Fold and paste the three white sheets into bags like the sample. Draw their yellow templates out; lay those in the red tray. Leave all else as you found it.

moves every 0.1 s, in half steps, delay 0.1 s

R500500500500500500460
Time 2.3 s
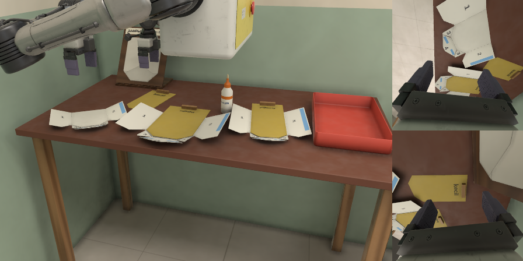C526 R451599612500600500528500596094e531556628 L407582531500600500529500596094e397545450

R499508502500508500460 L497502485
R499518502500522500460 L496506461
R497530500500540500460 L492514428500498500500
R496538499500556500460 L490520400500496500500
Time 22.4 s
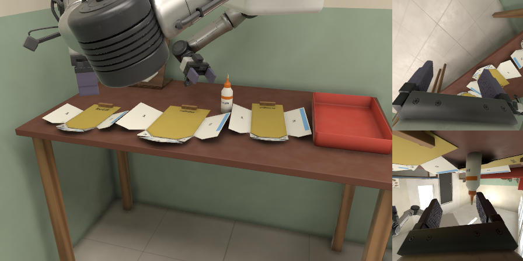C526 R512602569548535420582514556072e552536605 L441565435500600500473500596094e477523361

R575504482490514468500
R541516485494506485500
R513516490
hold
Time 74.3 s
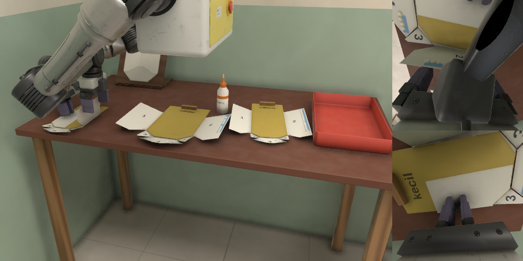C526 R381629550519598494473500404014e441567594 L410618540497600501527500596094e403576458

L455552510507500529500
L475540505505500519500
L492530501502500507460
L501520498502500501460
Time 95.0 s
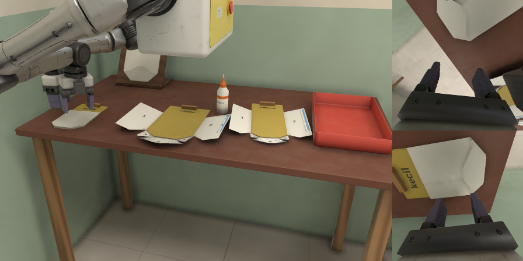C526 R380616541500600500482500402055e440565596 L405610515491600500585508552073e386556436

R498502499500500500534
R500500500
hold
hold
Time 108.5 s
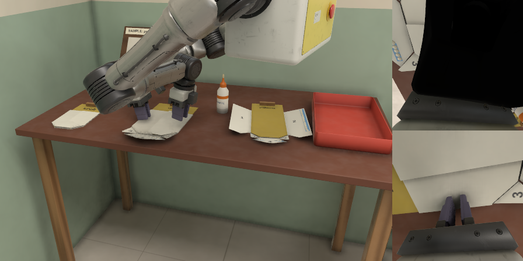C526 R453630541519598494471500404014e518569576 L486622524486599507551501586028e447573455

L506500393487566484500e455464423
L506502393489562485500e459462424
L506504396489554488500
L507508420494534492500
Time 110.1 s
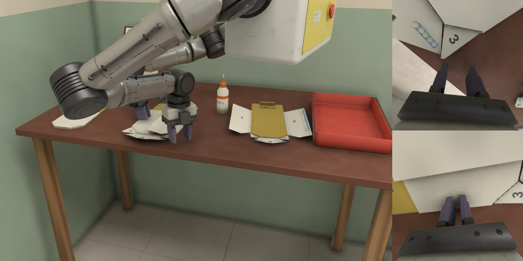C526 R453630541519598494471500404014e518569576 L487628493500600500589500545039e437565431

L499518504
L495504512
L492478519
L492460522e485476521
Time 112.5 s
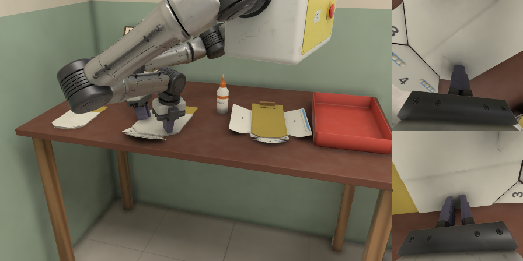C526 R454630541519598494471500404014e518569576 L476629515491598519589500546000e438566439

L504512495504500501500
L504510495507500504500
L505510497506500502500
R508506499
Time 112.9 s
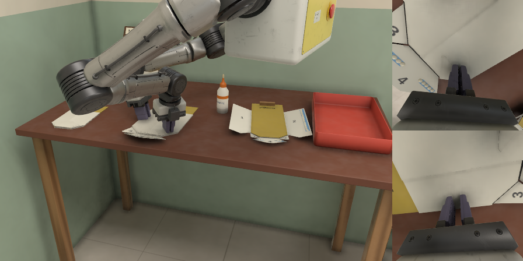C526 R453630541519598494471500404014e518569576 L477629515489597522589499545008e438566438

R523482506497502500500 L498512493
R544458513490502502500 L492508494500502503500e496494499
R575460529484502507500 L485484496497514503500e482472500
R599484538480502512500 L470458496495530503500
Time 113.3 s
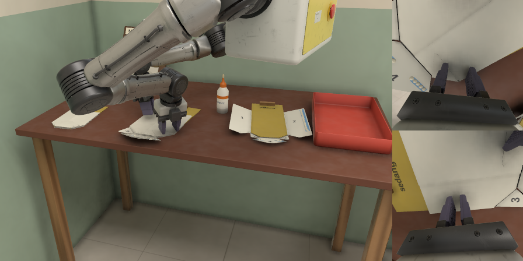C526 R460624543517598490470495405013e523569581 L477629515489597522590500544039e438566438

R599510538480502512500 L450458497490552502500
R582526529482502509500 L434480495487568503500
R547532516 L425494493486578504500
R516530506496500502500 L427498494486580504500
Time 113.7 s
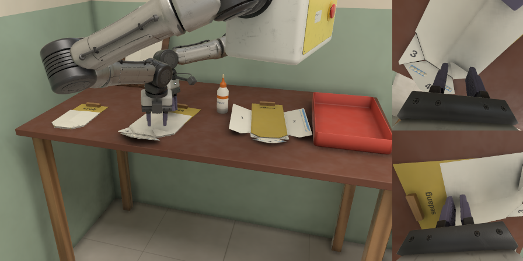C526 R479627550509597477470481407013e546571595 L466622514495598519600504505039e431554437

R500520500 L431500495486580504500e477438512
R499512502 L433502496488580505500
L431500495488580505500
L428500492486580504500
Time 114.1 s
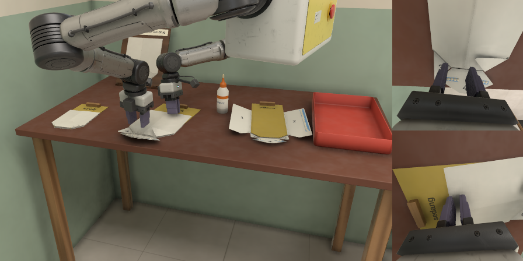C526 R479629550509597476470480407012e549572595 L451622513500599510586505449039e426541439

L421500494486576504500
L420502493489568504500
L434506495493544502500
L457512495496520502500
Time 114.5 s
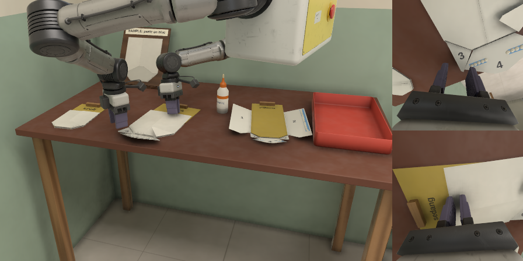C526 R479629550509597476470480407012e548572596 L435622512501600501550501413039e424534441

L480510499499506502500
hold
hold
hold
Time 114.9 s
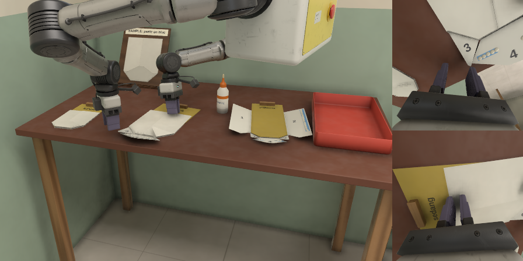C526 R479629550509597476470480407012e548572596 L431624511500600500546500411039e424535442

hold
L487510503500508500500
L478522505499514502500e504506514
L482532503499510502500e506510518
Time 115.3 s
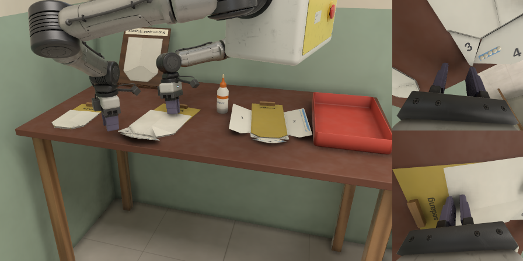C526 R479629550509597476470480407012e548572596 L430625512500600500544500410039e425535442

L493532502e507516511
L506522502
L513504506
L519478508
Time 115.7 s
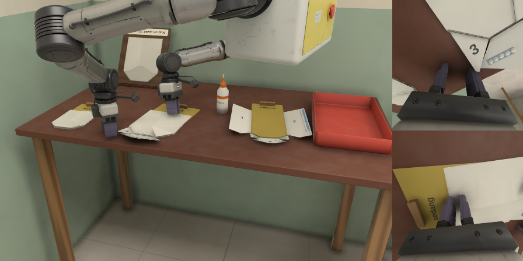C526 R479629550509597476470480407013e548572595 L428631512500600500540500408039e426538445

L524458509
L535456514
L543464517
L550480521
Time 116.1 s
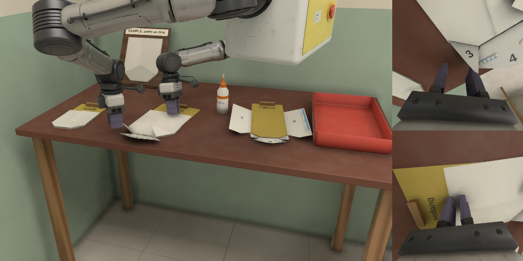C526 R479629550509597476470480407012e548572596 L434623515499600500540500408039e425535446

L553494524
L546524520e511516530
L537546515501500496500e514526524
L537540512511500478500
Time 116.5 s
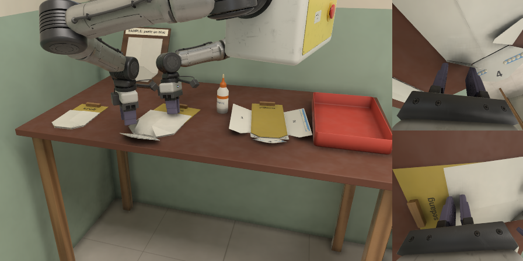C526 R479629550509597476470480407012e548572595 L444625519500600500540500408039e426535451

L535518514516500462500
L520508507513500472500
L507510504506500490461
L502510501
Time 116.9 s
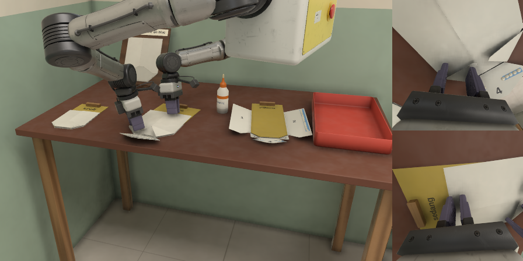C526 R479629550509597476470480407012e548572596 L450629522518598508540500408039e428542449

L502512501
hold
hold
L504512495501500498500
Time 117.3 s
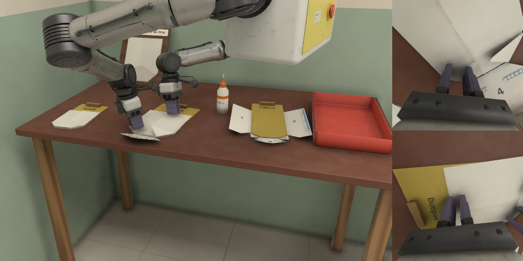C526 R479629550509597476470480407012e548572595 L450629522518598508540500408022e428543449

hold
L503512497
hold
hold
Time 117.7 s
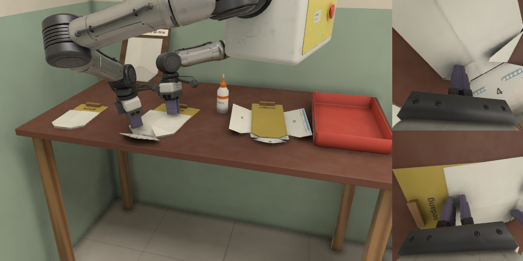C526 R479629550508597476470480407013e548572596 L450629522518598508540500408000e428543449

L501510498501500498539
L501510498502500494500
L501510498505500491500
hold
L504512495500500497500
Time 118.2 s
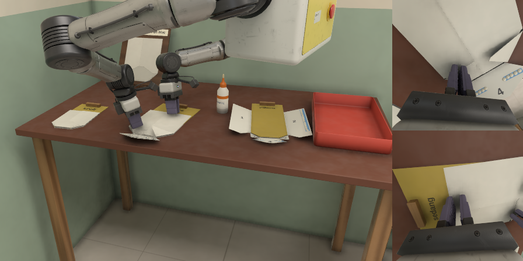C526 R479629550508597476470480407012e548572595 L449629523522597511540501408011e428543448

L506512490
L506508484498498499534
L505486473496490502500
L504466461492478504500
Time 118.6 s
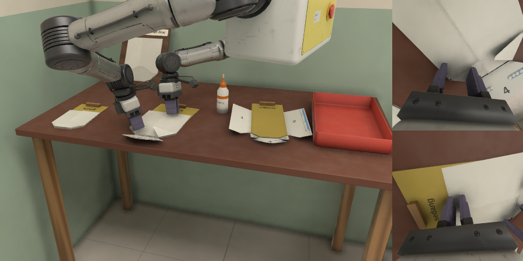C526 R479629550508597476471479407011e548572595 L450628523522597511540501408042e428544447

L502464447489460509500
L501482430487444513500e485472449
L503498419486436514500e490484447
L501500420484434516500
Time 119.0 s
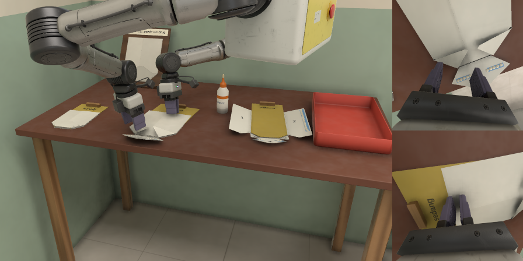C526 R479629550508597476470479407012e548572595 L450623512514599509563498422058e425538438

L503502419484438513500
L503502419485446511500
L504504433491466508500
L503502456497486503500
